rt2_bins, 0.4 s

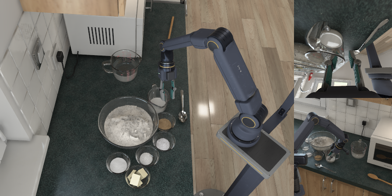R 450 97 74, -42 29 -86, -44 -89 -8, 34. Camera -53 741 1182, 41 -42 -81, -68 -74 4

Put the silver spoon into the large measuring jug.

0 128 128 150 128 128 128 165
